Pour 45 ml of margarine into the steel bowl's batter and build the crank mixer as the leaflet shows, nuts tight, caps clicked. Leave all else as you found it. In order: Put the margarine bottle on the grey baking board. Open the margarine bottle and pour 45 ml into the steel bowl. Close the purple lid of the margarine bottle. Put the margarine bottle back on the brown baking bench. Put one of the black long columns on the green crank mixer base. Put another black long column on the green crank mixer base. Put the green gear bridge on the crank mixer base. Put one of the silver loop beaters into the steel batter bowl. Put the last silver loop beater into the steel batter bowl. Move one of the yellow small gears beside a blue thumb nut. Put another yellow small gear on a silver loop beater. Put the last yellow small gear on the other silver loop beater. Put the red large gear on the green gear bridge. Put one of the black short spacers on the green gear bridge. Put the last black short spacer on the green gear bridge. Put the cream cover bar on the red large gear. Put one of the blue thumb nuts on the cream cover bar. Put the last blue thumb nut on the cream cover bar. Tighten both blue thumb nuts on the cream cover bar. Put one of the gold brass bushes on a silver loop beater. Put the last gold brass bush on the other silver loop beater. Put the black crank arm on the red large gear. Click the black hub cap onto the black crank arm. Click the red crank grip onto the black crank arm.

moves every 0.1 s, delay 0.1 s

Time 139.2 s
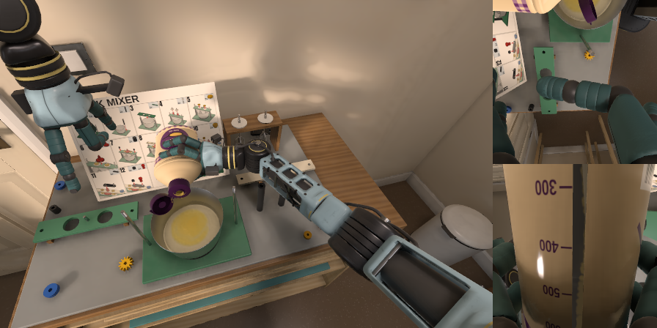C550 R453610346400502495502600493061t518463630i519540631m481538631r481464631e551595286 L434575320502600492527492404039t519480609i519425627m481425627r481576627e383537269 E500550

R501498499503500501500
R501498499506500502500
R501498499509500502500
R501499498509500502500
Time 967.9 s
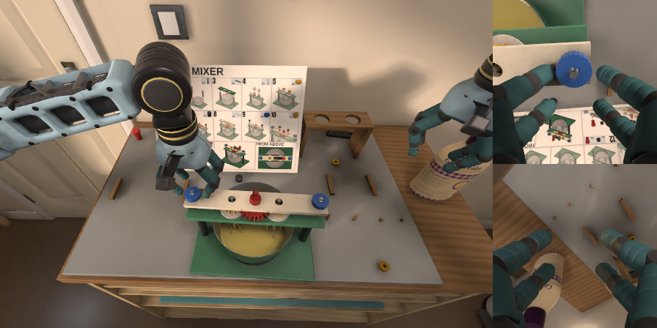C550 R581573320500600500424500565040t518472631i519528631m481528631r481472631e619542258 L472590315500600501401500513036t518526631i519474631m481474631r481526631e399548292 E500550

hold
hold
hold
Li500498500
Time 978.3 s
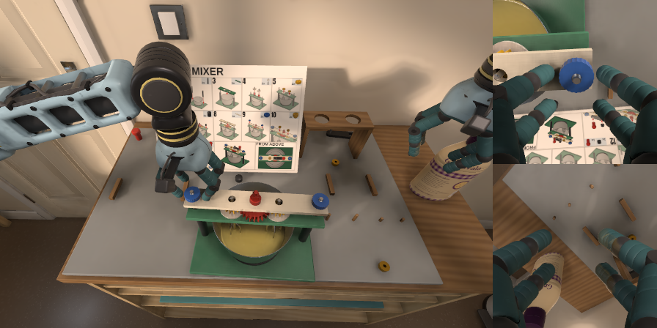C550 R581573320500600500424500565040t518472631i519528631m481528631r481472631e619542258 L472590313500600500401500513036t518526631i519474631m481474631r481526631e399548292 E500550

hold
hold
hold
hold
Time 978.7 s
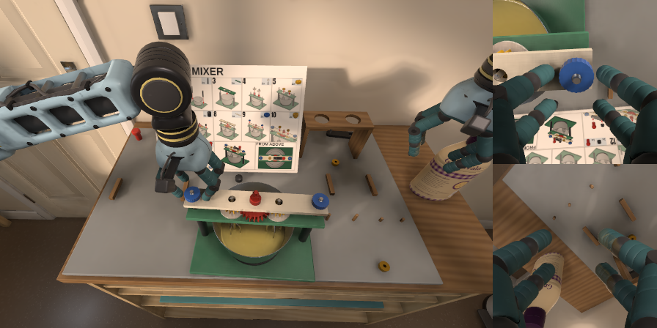C550 R581573320500600500424500565040t518472631i519528631m481528631r481472631e619542258 L472590313500600500401500513036t518526631i519474631m481474631r481526631e399548292 E500550

hold
hold
hold
hold
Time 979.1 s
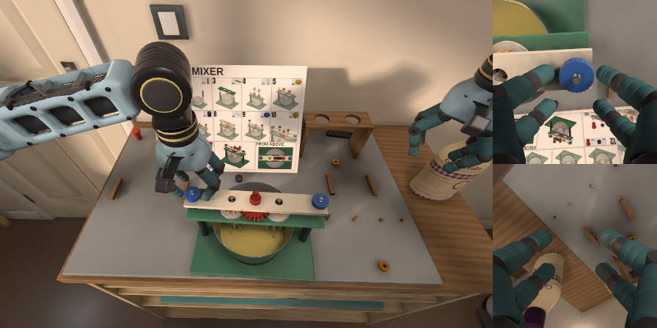C550 R581573320500600500424500565040t518472631i519528631m481528631r481472631e619542258 L472590313500600500401500513036t518526631i519474631m481474631r481526631e399548292 E500550

hold
hold
hold
hold
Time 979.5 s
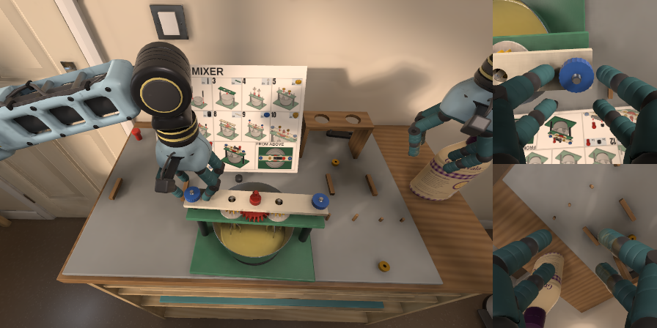C550 R581573320500600500424500565040t518472631i519528631m481528631r481472631e619542258 L472590313500600500401500513036t518526631i519474631m481474631r481526631e399548292 E500550

hold
hold
hold
hold
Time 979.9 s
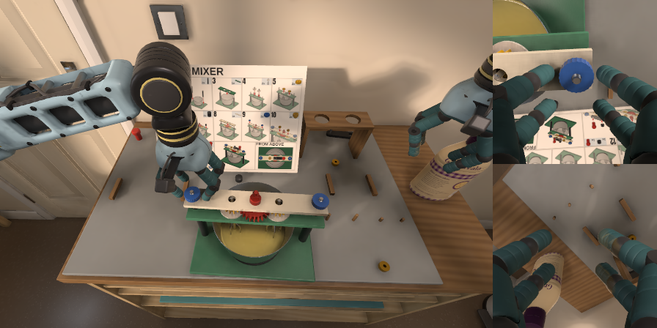C550 R581573320500600500424500565040t518472631i519528631m481528631r481472631e619542258 L472590313500600500401500513036t518526631i519474631m481474631r481526631e399548292 E500550

hold
hold
hold
hold
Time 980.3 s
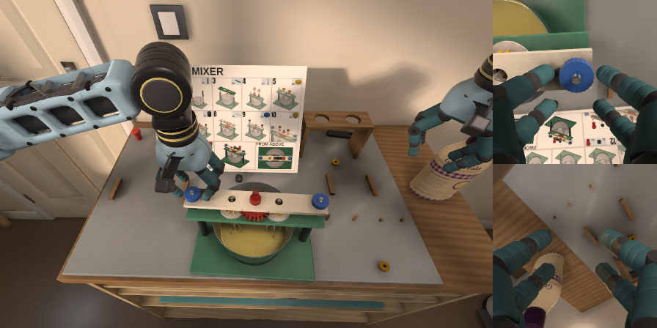C550 R581573320500600500424500565040t518472631i519528631m481528631r481472631e619542258 L472590313500600500401500513036t518526631i519474631m481474631r481526631e399548292 E500550

hold
hold
hold
hold
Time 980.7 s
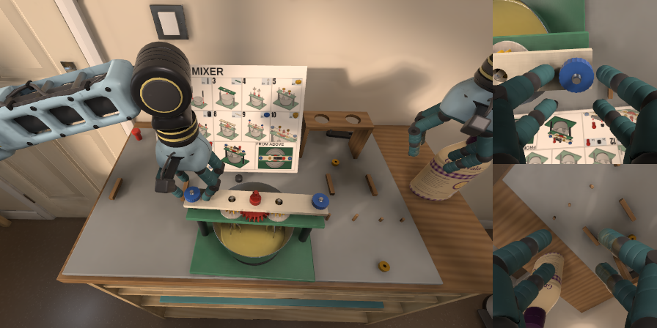C550 R581573320500600500424500565040t518472631i519528631m481528631r481472631e619542258 L472590313500600500401500513036t518526631i519474631m481474631r481526631e399548292 E500550

hold
hold
hold
hold
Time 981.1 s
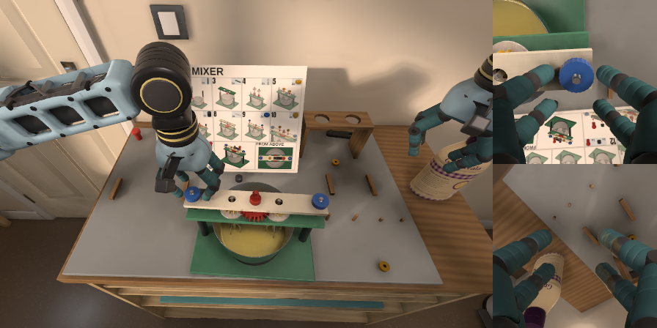C550 R581573320500600500424500565040t518472631i519528631m481528631r481472631e619542258 L472590313500600500401500513036t518526631i519474631m481474631r481526631e399548292 E500550

hold
hold
hold
hold
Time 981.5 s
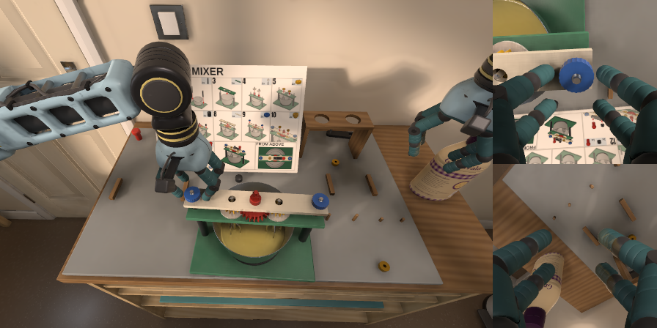C550 R581573320500600500424500565040t518472631i519528631m481528631r481472631e619542258 L472590313500600500401500513036t518526631i519474631m481474631r481526631e399548292 E500550

hold
hold
hold
hold
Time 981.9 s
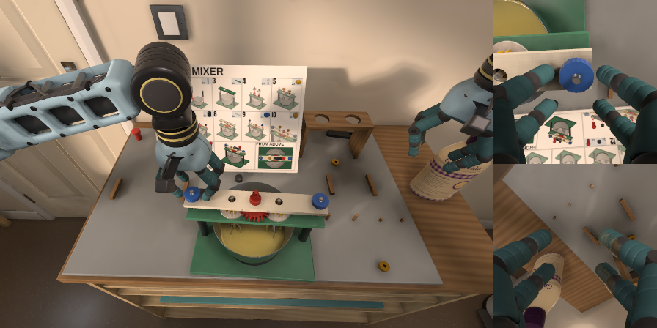C550 R581573320500600500424500565040t518472631i519528631m481528631r481472631e619542258 L472590313500600500401500513036t518526631i519474631m481474631r481526631e399548292 E500550

L499500501
L499500502
L499500502
hold
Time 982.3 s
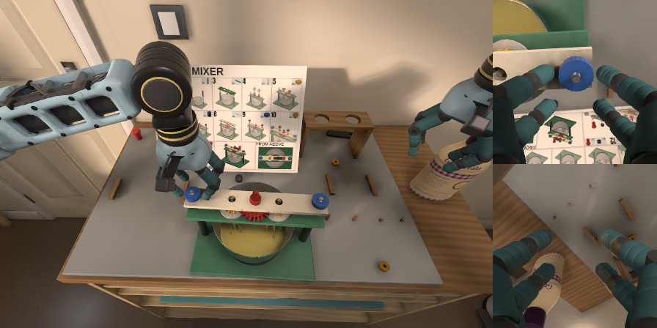C550 R581573320500600500424500565040t518472631i519528631m481528631r481472631e619542258 L472590314500600500401500513036t518526631i519474631m481474631r481526631e400548292 E500550

hold
L499500499
hold
hold
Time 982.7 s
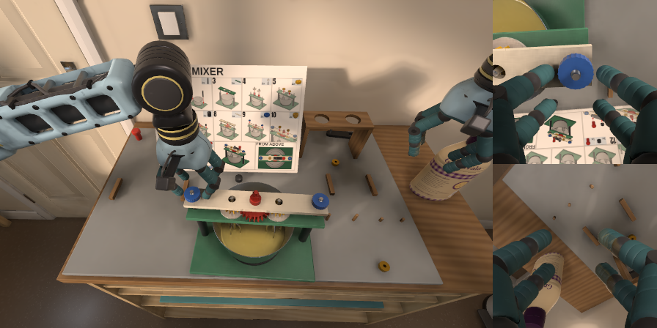C550 R581573320500600500424500565040t518472631i519528631m481528631r481472631e619542258 L472590314500600500401500513036t518526631i519474631m481474631r481526631e400548292 E500550

hold
hold
hold
hold
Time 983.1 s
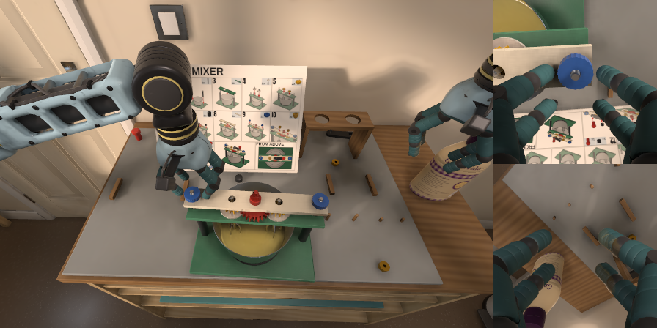C550 R581573320500600500424500565040t518472631i519528631m481528631r481472631e619542258 L472590314500600500401500513036t518526631i519474631m481474631r481526631e400548292 E500550

hold
hold
hold
hold
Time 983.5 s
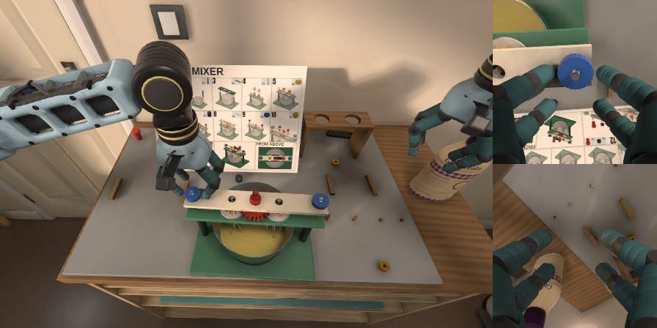C550 R581573320500600500424500565040t518472631i519528631m481528631r481472631e619542258 L472590314500600500401500513036t518526631i519474631m481474631r481526631e400548292 E500550

hold
hold
hold
hold
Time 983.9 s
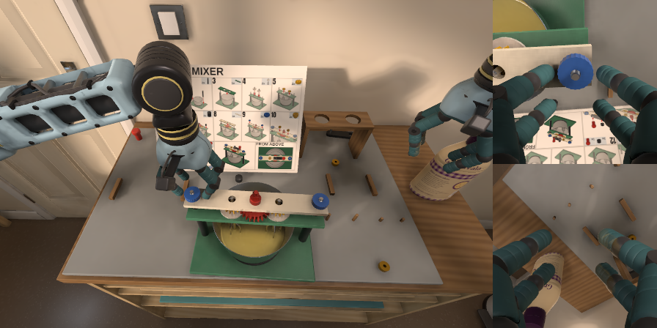C550 R581573320500600500424500565040t518472631i519528631m481528631r481472631e619542258 L472590314500600500401500513036t518526631i519474631m481474631r481526631e400548292 E500550

hold
hold
hold
hold
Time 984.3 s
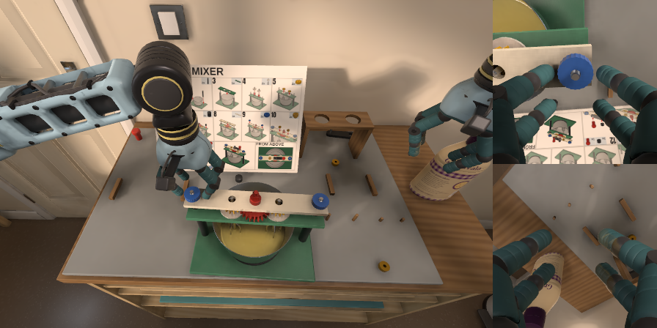C550 R581573320500600500424500565040t518472631i519528631m481528631r481472631e619542258 L472590314500600500401500513036t518526631i519474631m481474631r481526631e400548292 E500550

hold
hold
hold
hold
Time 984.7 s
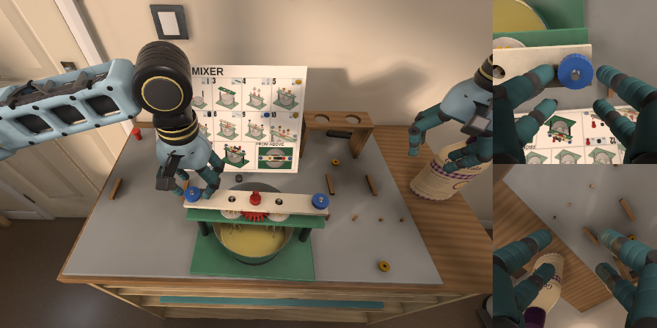C550 R581573320500600500424500565040t518472631i519528631m481528631r481472631e619542258 L472590314500600500401500513036t518526631i519474631m481474631r481526631e400548292 E500550

hold
hold
hold
Lt500492500i500509500m500508500r500492500
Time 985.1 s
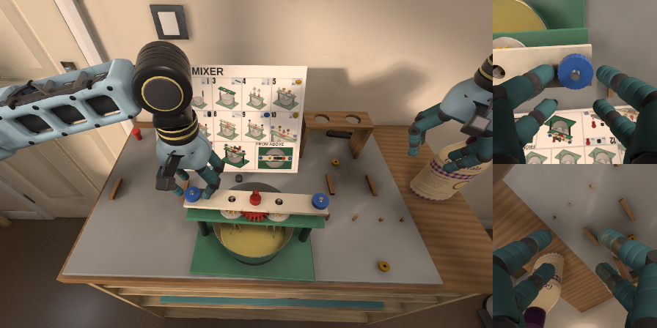C550 R581573320500600500424500565040t518472631i519528631m481528631r481472631e619542258 L472590314500600500401500513036t518526631i519474631m481474631r481526631e400548292 E500550

Lt500488500i500512500m500512500r500488500
Lt500488500i500511500m500512500r500488500
Lt500492496i500515494m500513495r500487495
Lt500477488i500537478m500530481r500470481
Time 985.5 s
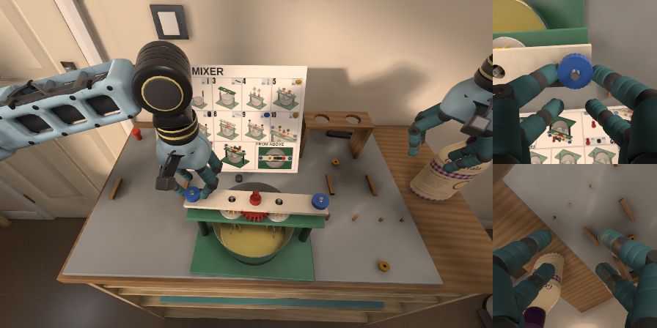C550 R581573320500600500424500565040t518472631i519528631m481528631r481472631e619542258 L472590314500600500401500513025t518520632i519479633m481485631r481515631e400548292 E500550

Lt500464476i500551456m500542462r500458462
Lt500462473i500552449m500537462r500463462
Lt501460472i500553448m500538462r500462462
Lt501462474r500463463
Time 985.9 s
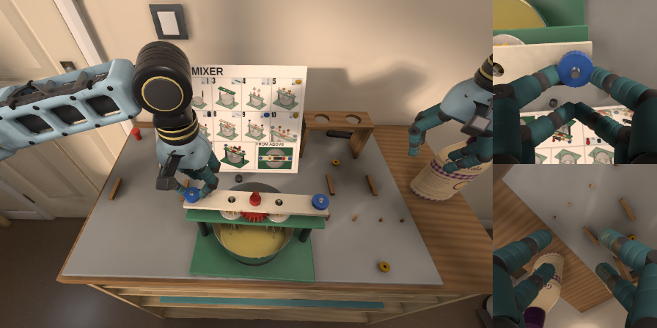C550 R581574320500600500424500565040t518472631i519528631m481528631r481472631e619542257 L472590315500600500401500513018t518517629i519483630m481496625r481504625e399548292 E500550

hold
hold
hold
hold
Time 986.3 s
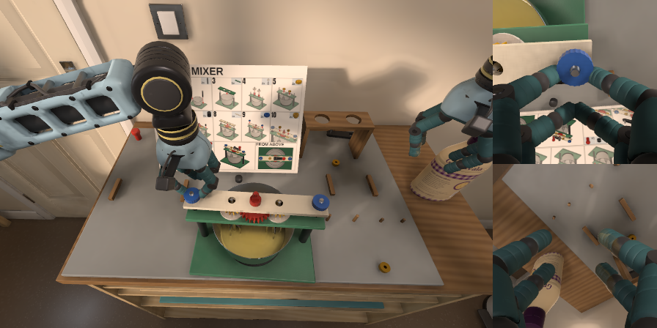C550 R581573319500600500424500565040t518472631i519528631m481528631r481472631e620542256 L472590314500600500401500513018t518517629i519483630m481496625r481504625e399548291 E500550

hold
hold
hold
hold
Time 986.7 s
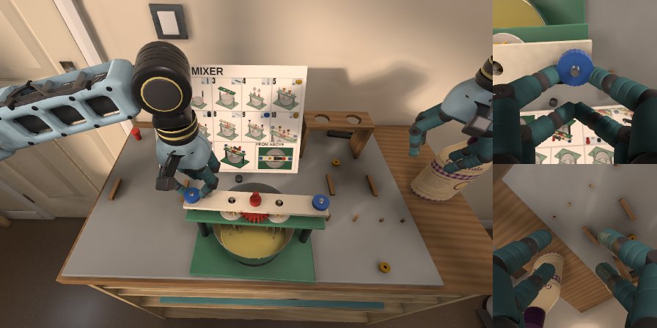C550 R581573319500600500424500565040t518472631i519528631m481528631r481472631e620542256 L472590314500600500401500513018t518517629i519483630m481496625r481504625e399548291 E500550

hold
hold
hold
hold
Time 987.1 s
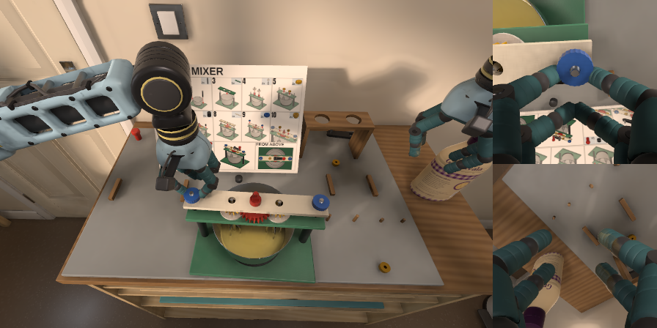C550 R581573319500600500424500565040t518472631i519528631m481528631r481472631e620542256 L472590314500600500401500513018t518517629i519483630m481496625r481504625e399548291 E500550

hold
hold
hold
hold
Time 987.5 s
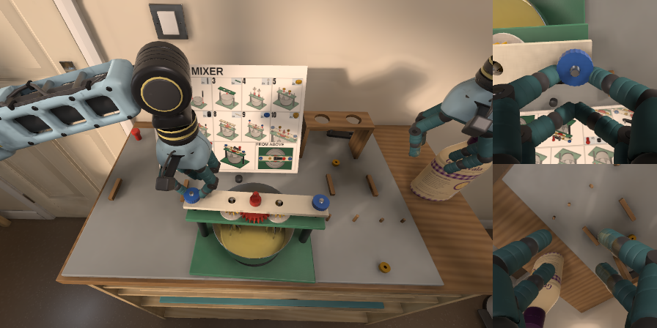C550 R581573319500600500424500565040t518472631i519528631m481528631r481472631e620542256 L472590314500600500401500513018t518517629i519483630m481496625r481504625e399548291 E500550

hold
hold
hold
hold
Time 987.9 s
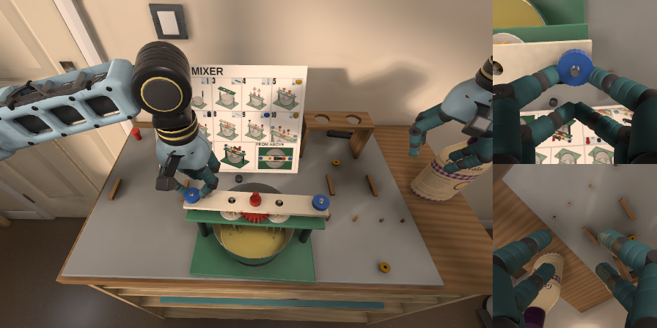C550 R581573319500600500424500565040t518472631i519528631m481528631r481472631e620542256 L472590314500600500401500513018t518517629i519483630m481496625r481504625e399548291 E500550

hold
hold
hold
hold
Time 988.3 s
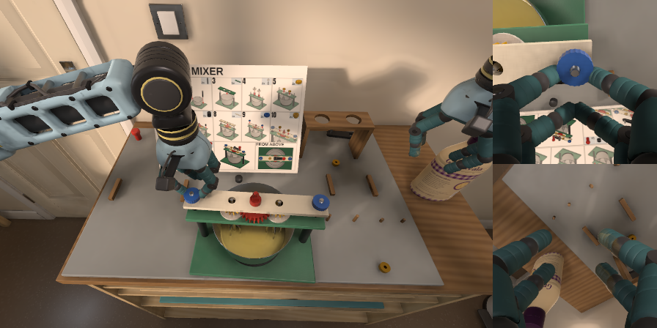C550 R581573319500600500424500565040t518472631i519528631m481528631r481472631e620542256 L472590314500600500401500513018t518517629i519483630m481496625r481504625e399548291 E500550

Lt501463475i499552447
hold
hold
L499499497500500500500
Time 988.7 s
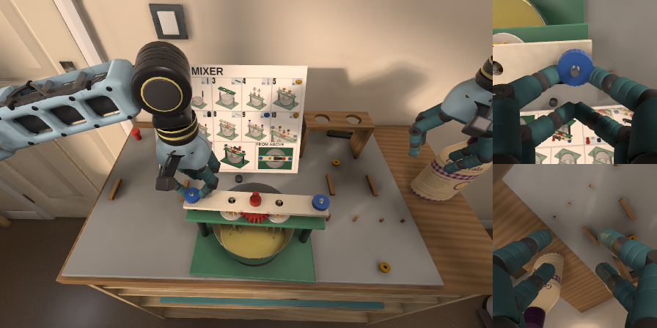C550 R581573319500600500424500565040t518472631i519528631m481528631r481472631e620542256 L472590314500600500401500513018t518517629i519483630m481496625r481504625e399548291 E500550

hold
L499499497
hold
Lt501466479i499550454m500535467r500465467
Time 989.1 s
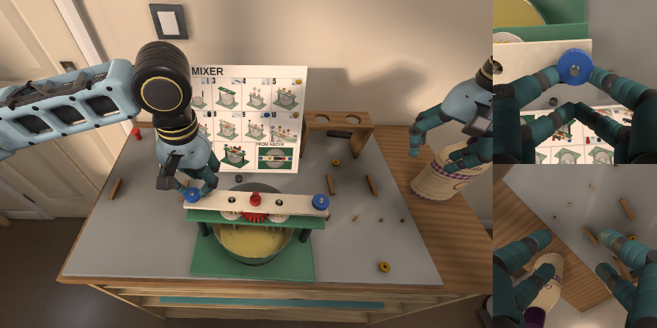C550 R581573319500600500424500565040t518472631i519528631m481528631r481472631e620542257 L472590315501600500401501513018t518517629i519483630m481496625r481504625e399548291 E500550

Lt500483493i499529485m500519488r500481488
Lt500501500i500499500m500499500r500501500
Lt500502500i500497500m500496500r500504500
Lt500504500i500496500m500494500r500506500
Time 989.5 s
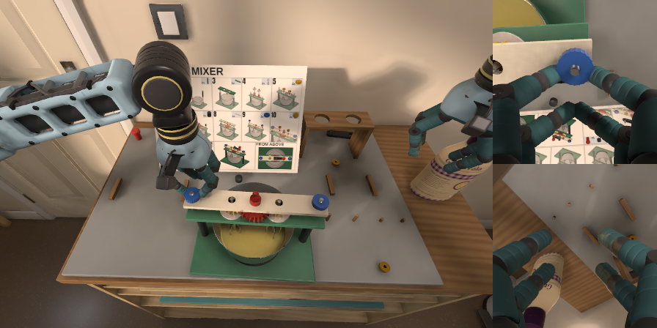C550 R581573319500600500424500565040t518472631i519528631m481528631r481472631e620542257 L472590315500600500401500513023t518520629i519480631m481493626r481507626e399548291 E500550

Lt500507501i500493500m500486503r500514503
Lt500509501i500493500m500484504r500516504
Lt500506501m500486504r500514504
Lt500501501i500498500m500491503r500509503
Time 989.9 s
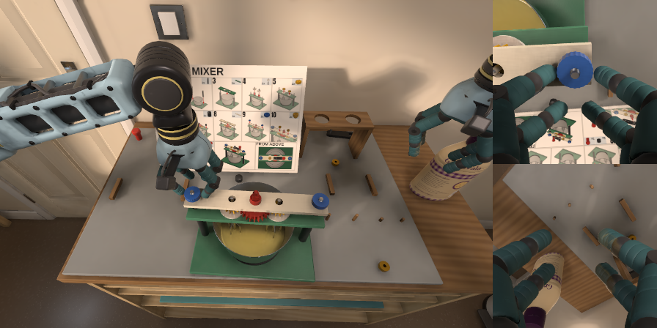C550 R581573320500600500424500565040t518472631i519528631m481528631r481472631e619542258 L472590315500600500401500513037t518527630i519474631m481480629r481520629e400548292 E500550

L500499498500505500500m500494502r500505502
L501499496500512500500r500503501
L502499495500518500500m500499500
L502499496500520500500
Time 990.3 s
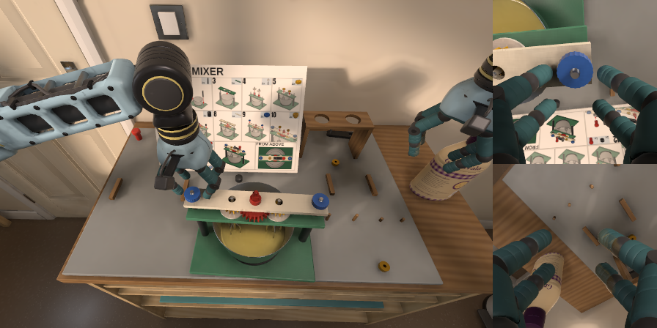C550 R581573320500600500424500565040t518472631i519528631m481528631r481472631e619542258 L472590314500600500403500525038t518527631i519473631m481473631r481526631e400548292 E500550

L502499497500520500500
L502499498501520500500
L502499498501520500500m500499500
L502500497500520500500
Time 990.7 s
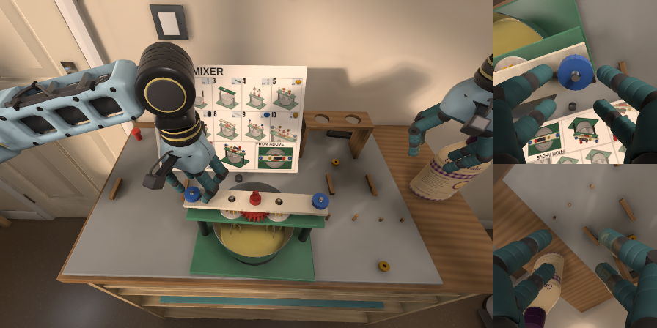C550 R581573320500600500424500565040t518472631i519528631m481528631r481472631e619542258 L473590314500600500411500546038t518527631i519473631m481474631r481527631e401549293 E500550

L502500497500520500500
L502500497500520500500
L501499496500520500500
L501499496500520500500
